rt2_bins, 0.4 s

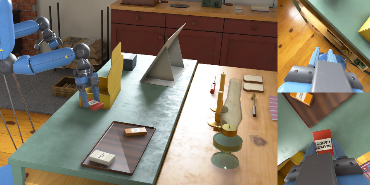R 401 -335 102, 13 -23 -96, -86 -50 0, 55. L 352 241 118, 43 0 -90, 0 -100 0, 30. Base. Camera 106 -1846 819, 29 87 -40, 95 -31 3

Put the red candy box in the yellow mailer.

0 139 198 131 127 129 184 133 128 128 128 128 128 128 174 128 128 128
